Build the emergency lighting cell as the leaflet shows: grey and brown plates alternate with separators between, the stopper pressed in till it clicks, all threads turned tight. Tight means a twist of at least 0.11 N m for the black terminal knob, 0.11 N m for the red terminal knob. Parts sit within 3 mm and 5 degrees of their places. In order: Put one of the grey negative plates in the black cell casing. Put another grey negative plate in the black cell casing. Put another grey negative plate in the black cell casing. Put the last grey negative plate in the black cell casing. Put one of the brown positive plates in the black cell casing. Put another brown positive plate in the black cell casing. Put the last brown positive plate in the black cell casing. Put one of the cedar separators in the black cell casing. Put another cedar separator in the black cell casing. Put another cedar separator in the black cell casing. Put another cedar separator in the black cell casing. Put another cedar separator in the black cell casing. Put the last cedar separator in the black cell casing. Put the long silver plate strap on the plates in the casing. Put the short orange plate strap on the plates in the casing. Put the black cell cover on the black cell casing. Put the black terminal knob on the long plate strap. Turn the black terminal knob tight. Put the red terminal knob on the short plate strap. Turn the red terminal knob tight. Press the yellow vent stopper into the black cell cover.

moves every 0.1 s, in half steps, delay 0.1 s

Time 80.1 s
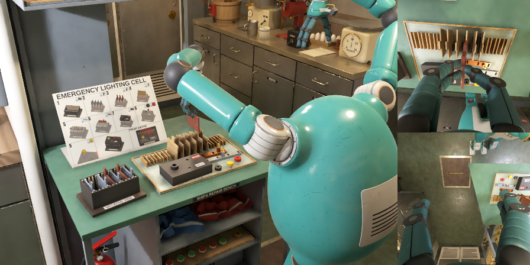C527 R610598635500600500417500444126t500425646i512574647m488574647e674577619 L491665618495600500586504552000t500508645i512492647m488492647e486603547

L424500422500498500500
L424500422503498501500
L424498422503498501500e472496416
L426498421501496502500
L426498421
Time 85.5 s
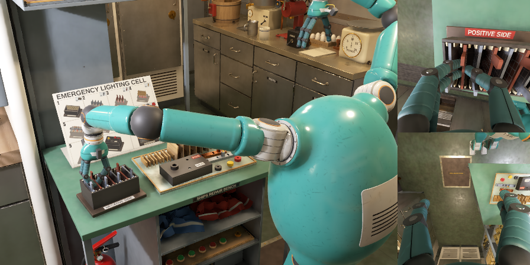C527 R610598635500600500417500445126t500425646i512574647m488574647e674577619 L413691540493600494580509560002t500509644i512491646m488490646e469616492

Lt500507502i500495501m500495501
Lt500508502i500494501m500495501
L500494500t500509502m500494501
L500480500t500509503i500494502
L505460507t500508503
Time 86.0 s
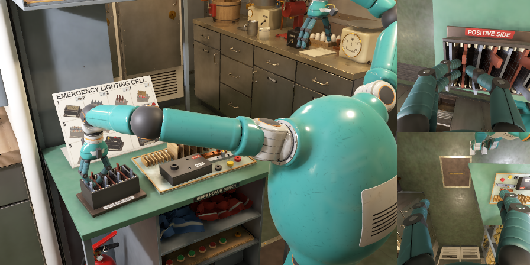C527 R610598635500600500417500444126t500425646i512574647m488574647e674577619 L413690540493600494579509560010t500514644i512486646m488486646e469616492

L514438516t500505502i500500501m500500501
L530438533t500498500i500501499m500502500
L550460554500502500500t500496499i500502499
L566482569
L573494575501504497500
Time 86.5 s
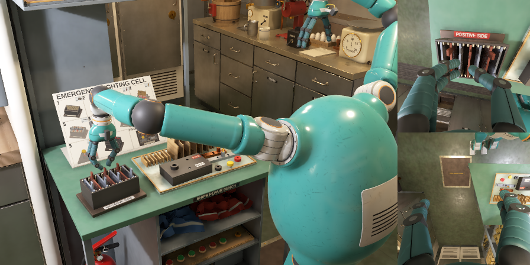C527 R610598634500600500417500445126t500425646i512574647m488574647e674576619 L422677549492600495580509559014t500517646i512485647m488485647e470612492

L576498578t500499500e500488535
L575502576501502497500e502484543
L574500579502502499500e501488548
L576502578499504498500
L576500578501504497500
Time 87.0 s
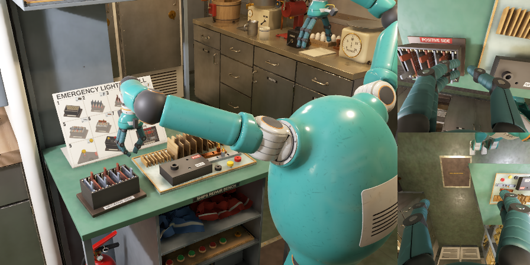C527 R610598635500600500417500445126t500425646i512574647m488574647e674577619 L442677570493600496582508557013t500515645i512485647m488485647e470609502

L573500577
L573500577502502499500
L576500578502504499500
L576500578e517494573
L573500577499504498500e524490575
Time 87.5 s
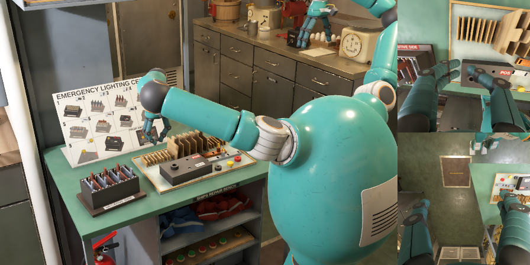C527 R610598635500600500417500445126t500425646i512574647m488574647e674577619 L463677591494600497584507555013t500515645i512485647m488485647e471608518

L573500577
L574502579502504499500
L576500578
L575500576502502499500
L575500576501504497500
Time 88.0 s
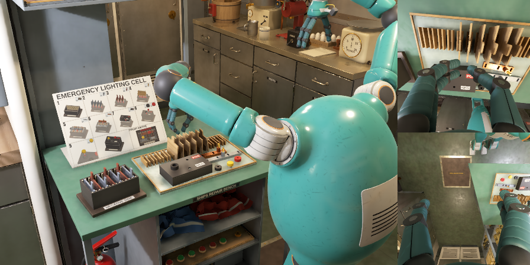C527 R610598635500600500417500445126t500425646i512574647m488574647e674577619 L483677612495600497585506552013t500515645i512485647m488485647e479608539

L574500579
L569502572502502499500
L561502563502502499500
L544506544
L524514524
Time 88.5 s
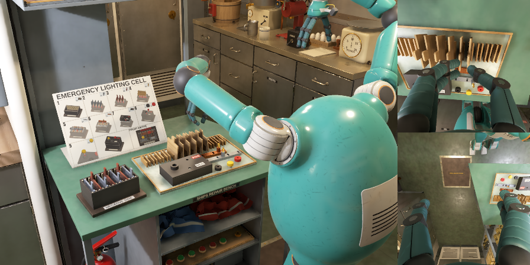C527 R610598635500600500417500445126t500425646i512574647m488574647e674577619 L501677631496600497586505550013t500515645i512485647m488485647e492611558

L509516509
L502512504
L500508500
hold
hold
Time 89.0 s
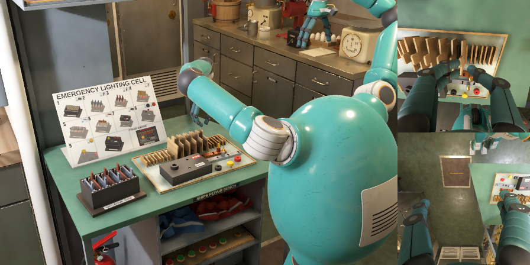C527 R610598635500600500417500444126t500425646i512574647m488574647e674577619 L503680633496600498586504550013t500515645i512485647m488485647e495614562

hold
L500500500500502500500
hold
hold
L495512498
L491522495e497502497
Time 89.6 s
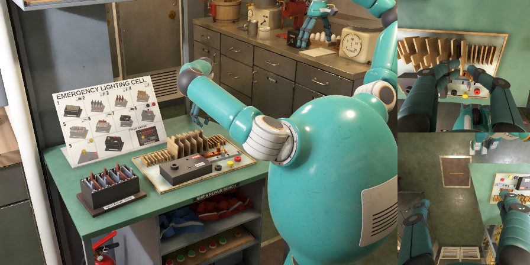C527 R610598635500600500417500445126t500425646i512574647m488574647e674577619 L503681633496600498587504549013t500515645i512485647m488485647e495614562

L494526496
L499522498
L505516502
L506508504
L506506504
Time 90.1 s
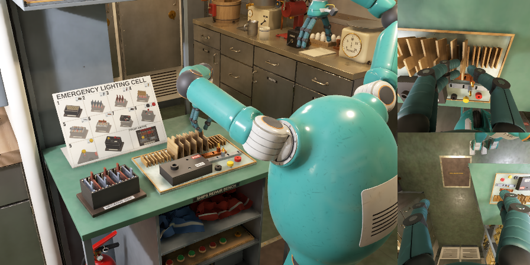C527 R610598635500600500417500445126t500425646i512574647m488574647e674577619 L503686633496600498587504549013t500515645i512485647m488485647e494615562

L505510502t500496500i500504500m500504500
L503508501t500495500i500505500m500505500
L501504502t500495500i500505500m500505500
Lt500495500i500505500m500505500
Lt500495500i500505500m500505500
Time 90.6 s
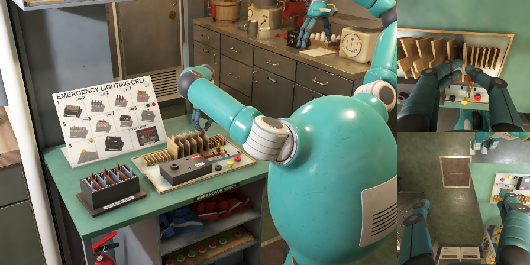C527 R610598635500600500417500445126t500425646i512574647m488574647e674576619 L504688634496600498587504549003t500510645i512490647m488490647e495616563

Lt500501500i500502500m500503500
Lt500497498i500503498m500503498
Lt500493496i500505497m500505497
Lt500489495i500506497m500506497
L500494500
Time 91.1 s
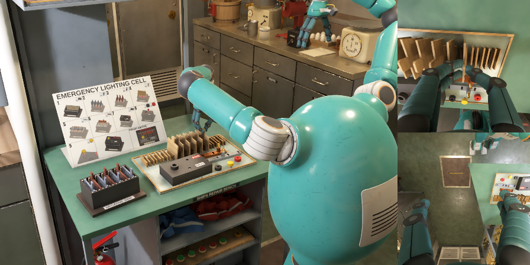C527 R610598635500600500417500445126t500425646i512574647m488574647e674577619 L504688634496600498587504549000t500509645i512492646m488492646e495616563

L500486500
L500478500
L500476500
L500484500
hold
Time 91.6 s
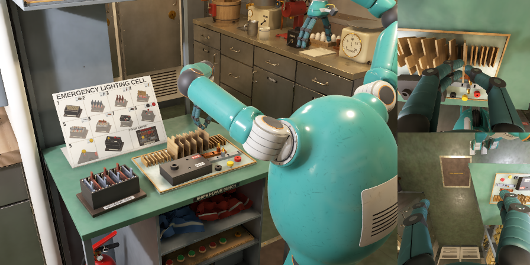C527 R610598635500600500417500444126t500425646i512574647m488574647e674576619 L504683634496600498587504549000t500509645i512492646m488492646e495614562

hold
L500484500
L500462500
L500430500
L497408499
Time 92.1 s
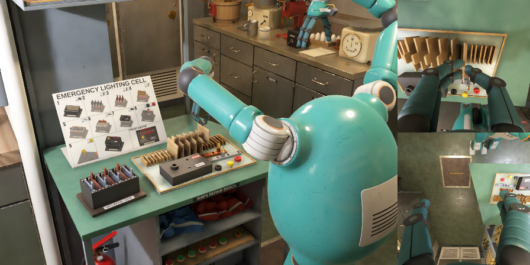C527 R610598635500600500417500445126t500425646i512574647m488574647e674576619 L504678634496600498587504549000t500509645i512492646m488492646e496612562

L489410490
L476430476
L453460453501498502500
L435484432
L425496419503498501500e440482415
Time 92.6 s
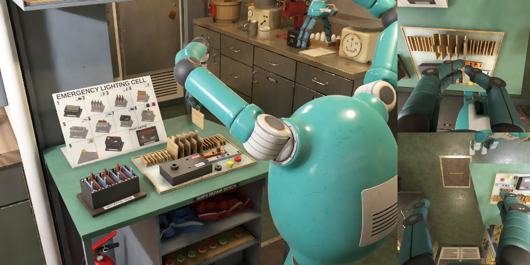C527 R610598635500600500417500445126t500425646i512574647m488574647e674576619 L496660626495600498586505550000t500509645i512492646m488492646e493603555

L422498417503496501500
L422498417
L422502418500498500500
L422502418501496502500
L422500417
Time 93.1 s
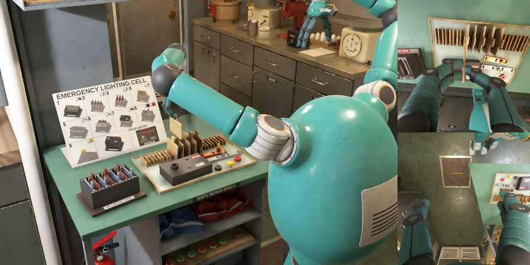C527 R610598635500600500417500445126t500425646i512574647m488574647e674576619 L475659604495600501585504552000t500509645i512492646m488492646e479601532

L422498417503498501500
L422498418503498501500e483502418
L422500418501496502500e489502426
L422500418501496502500e492508427
L422500417e494512428
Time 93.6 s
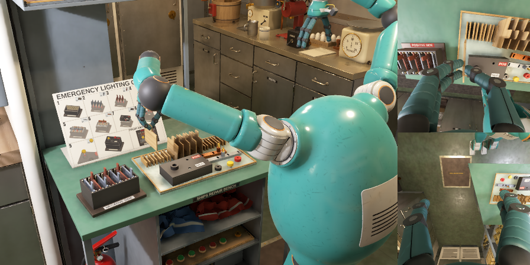C527 R610598635500600500417500445126t500425646i512574647m488574647e674577619 L454659581493600502583504555000t500509645i512492646m488492646e472602509

L422498417501498502500e498512435
L422500418501496502500e500512441
L422498418503496503500e502512445
L422502418e503512453
L422496418501498502500
